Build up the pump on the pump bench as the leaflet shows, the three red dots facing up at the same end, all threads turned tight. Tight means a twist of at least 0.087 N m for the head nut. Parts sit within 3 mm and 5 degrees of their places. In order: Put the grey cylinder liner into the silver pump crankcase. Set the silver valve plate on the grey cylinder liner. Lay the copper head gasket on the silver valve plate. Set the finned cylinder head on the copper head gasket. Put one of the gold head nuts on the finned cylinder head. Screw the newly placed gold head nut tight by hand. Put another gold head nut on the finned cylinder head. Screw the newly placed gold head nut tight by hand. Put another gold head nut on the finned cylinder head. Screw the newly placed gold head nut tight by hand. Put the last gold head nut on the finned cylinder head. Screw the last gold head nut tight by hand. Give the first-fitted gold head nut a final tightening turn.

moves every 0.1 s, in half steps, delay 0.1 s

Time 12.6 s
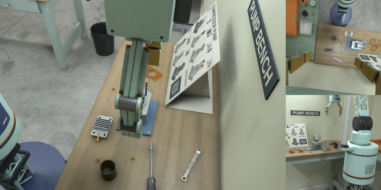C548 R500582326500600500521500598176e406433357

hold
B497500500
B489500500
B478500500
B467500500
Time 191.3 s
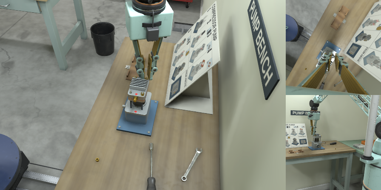C548 R504633398500600500598500522012e404485396

R508500500500574500497
R508500500500580500500
R508500498499578498500
R505500496499578498500
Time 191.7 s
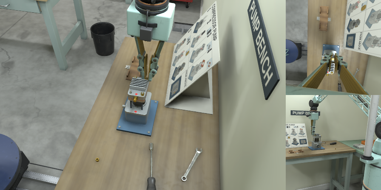C548 R505633398499600500594501467010e405487396

R505500496499578498500
R505500496499566498505
R500500500499510498500
R497500503499452498500
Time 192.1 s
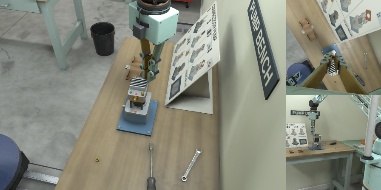C548 R507633398500600500567500426014e406488395

R493500504500426500500
R495498504500420500500
R494500502500420500500
R492500502500422500500
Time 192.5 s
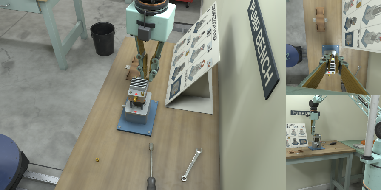C548 R505633398500600500596500472015e405486396

R492500500500424500500
R494500500500434500494
R500500500500490500500
R504502501501548502500
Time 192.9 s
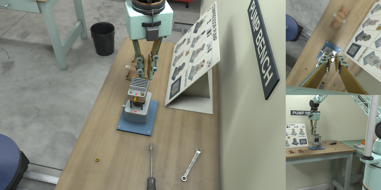C548 R504633398501600500598499522010e404485396

R508500500501574502497
R508500498500580500500
R508500498499580498500
R505500496499578498500
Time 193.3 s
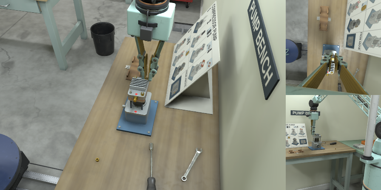C548 R505633398499600500594501467010e405487396

R505500496499576498500
R505500496499566498505
R500500500499512498500
R497500503499452498500
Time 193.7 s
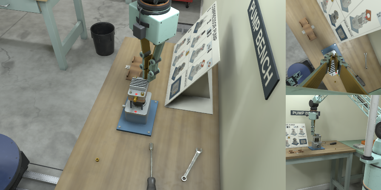C548 R506633398499600500567501426009e406488395

R493500504499424498500
R495500504500420500500
R494500502500422500500
R492500502500422500500
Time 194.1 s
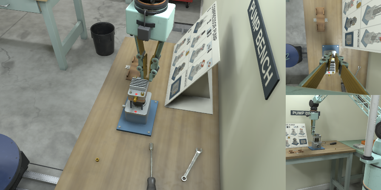C548 R505633398500600500596500472015e405486396

R492500500500424500500
R494500500500430500500
R496502499501456502500
hold
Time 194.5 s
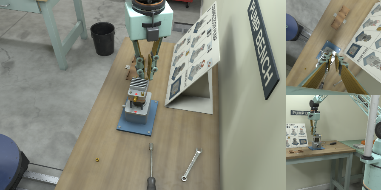C548 R504634398500600500596500526015e404485396

hold
hold
R504500501500534500494
R506500500500566500500
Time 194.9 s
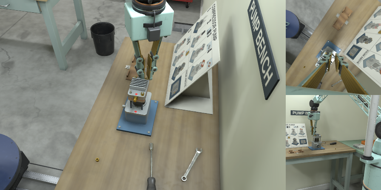C548 R504633398500600500597500525015e404485396

R508500500500576500500
R508500498500578500500
R508500498499578498497
R505500496499578498500
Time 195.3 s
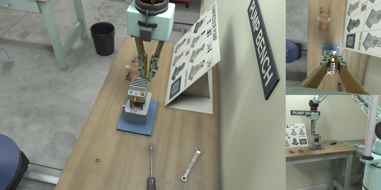C548 R505634398499600500594501467011e405487396

R505500496499576498497
R505500496500566500505
R502498499499510498500
R497498503499452498500
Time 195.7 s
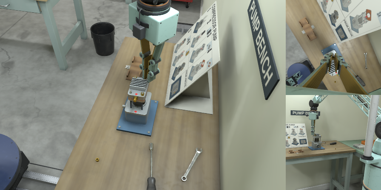C548 R506634397499600500567501426010e406488395

R493500506499424498500
R495502504500420500500
R492500502500422500500
R492498502500424500500
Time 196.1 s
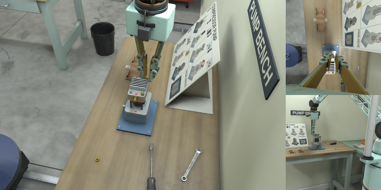C548 R505634398500600500596500472016e405487396

R492498500500422500500
R494500500501434502493
R499502498501490502500
R504502501500548500500
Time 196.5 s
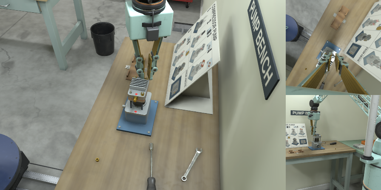C548 R504633398500600500598500521016e404485396

R506500500500574500500
R508500500500580500500
R508500498500578500500
R508500498499578498497
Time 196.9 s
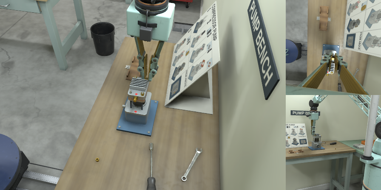C548 R505633398499600500594501467010e405487396

R505500496499578498500
R505500496499566498505
R500500500499510498500
R497500503499450498500
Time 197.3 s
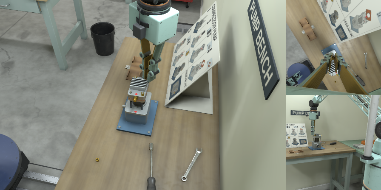C548 R506634397499600500567500426012e406488395

R493500504499426498500
R495500504500422500500
R495498504500422500500
R494500502500422500500
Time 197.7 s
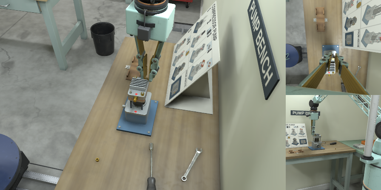C548 R505633398500600500596500472015e405486396

R492500500500422500500
R492500500501434502494
R498500499501490502500
R506500498500550500500
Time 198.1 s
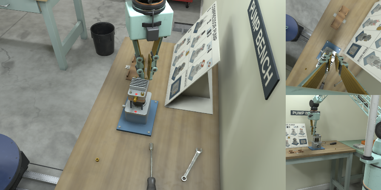C548 R504633399500600500598500522010e404485396

R508500500500576500497
R508500498500578500500
R508500498499578498500
R505500496499578498500
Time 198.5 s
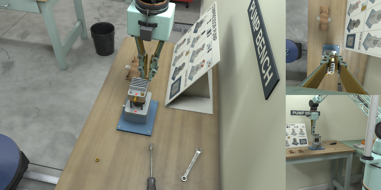C548 R505633398499600500594501467010e405487396

R505500495499576498500
R503500495499566498505
R499500498499512498500
R495500504499452498500
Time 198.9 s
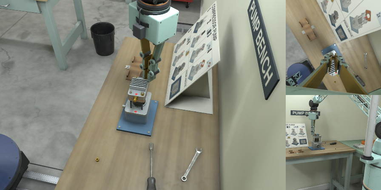C548 R507633398500600500567500426009e406488395

R493500504500424500500
R495500504500420500500
R494500502500422500500
R492500502500422500500
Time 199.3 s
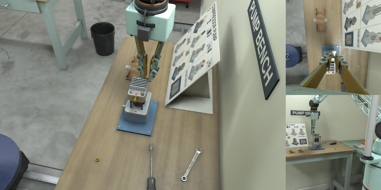C548 R505634398500600500596500472015e405486396

R492500500500422500500
R494500500500434500494
R500500500500490500500
R504500501500548500500
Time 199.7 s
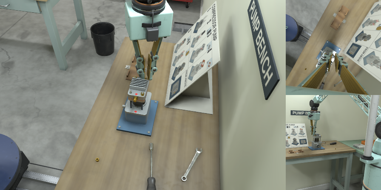C548 R504633398501600500598499522010e404485396

R508500500501574502497
R508500500500580500500
R508500498499578498500
R505500496499578498500
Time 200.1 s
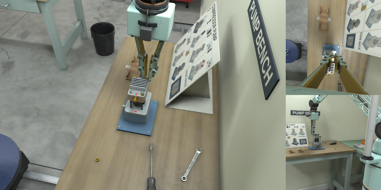C548 R505633398499600500594500467010e405487396

R505500496499578498500
R505500495499570498500
R503500497501542498500
R500500500499514498500
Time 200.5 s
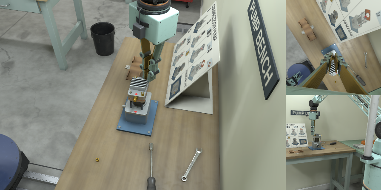C548 R507633397499600500563500423009e406488395

R500500500
R500500500500500500500
hold
hold
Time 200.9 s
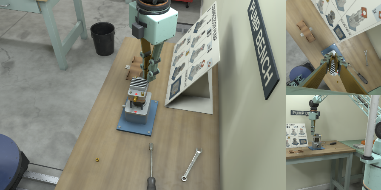C548 R507633397500600500561500421009e406487395

R497500503500466500505
R495500505500432500500
R493500504500422500500
R495500504500422500500
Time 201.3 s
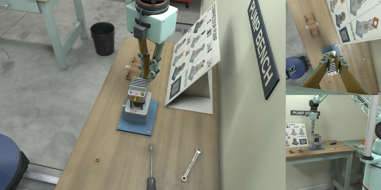C548 R506634398500600500584500445015e405487395

R492500502500422500500
R492500502500424500500
R492500500501424502500
R494500500499434502494
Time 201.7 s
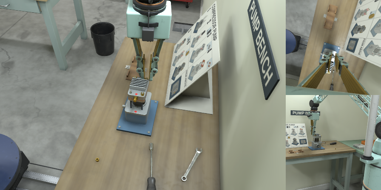C548 R504633398501600500600499502015e404485396

R500502500498490501500
R504500501500550500500
R508500500500574500500
R508500498500576500497
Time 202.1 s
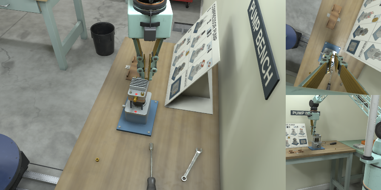C548 R504633398500600500600500496010e405486396

R508500498499578498500
R507500496501578498500
R505500496501576498500
R505500495499566498505
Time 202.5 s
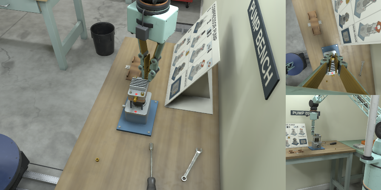C548 R506633398499600500580501440010e406487395

R500500500498510499500
R497500503499452498500
R493500504500426500500
R495500504500420500500
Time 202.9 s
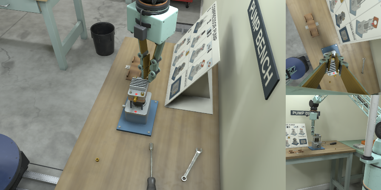C548 R506634398500600500583500444015e405487395

R495500504500422500500
R492498502500424500500
R492500500500422500500
R494500500500434500494
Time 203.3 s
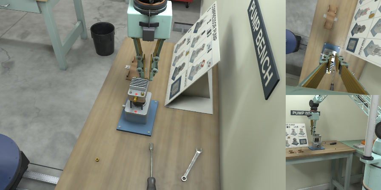C548 R504633398500600500600500502015e405486396

R500500500500490500500
R504500501500548500500
R508500500500574500497
R508500498500578500500
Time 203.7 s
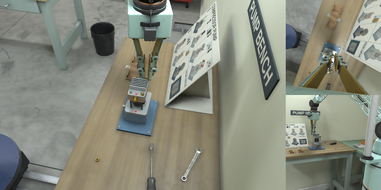C548 R504633398500600500600500497010e404486396

R508500498499578498500
R505500496499578498500
R505500496501578498500
R505500495501566498505
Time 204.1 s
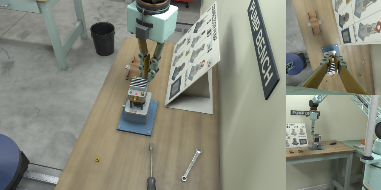C548 R506633398499600500580500440009e406487396

R500500500499510498500
R497500503498452499500
R495500504498426501500
R495500504500420500500
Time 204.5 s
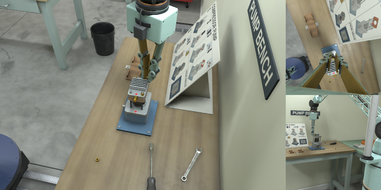C548 R506633398500600500583500444015e405487395

R493500504500420500500
R492500502500422500500
R492500500500424500500
R493500498501434502494
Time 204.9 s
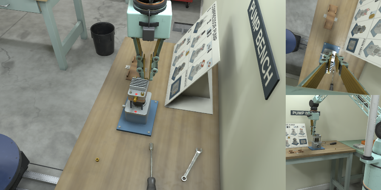C548 R504633399500600500600500502015e404486396

R498500501500490500500
R506502500500550500500
R506500500500576500500
R508500498500578500497
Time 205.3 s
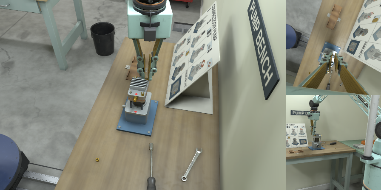C548 R504634398500600500600500497010e404486396

R508500498500578500500
R507500496499578498500
R505500496499578498500
R505500495499566498505
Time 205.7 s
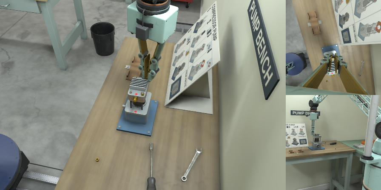C548 R506634398499600500580500440010e406487396

R500500500499510498500
R495500504499450498500
R493500504500426500500
R495498504500422500500
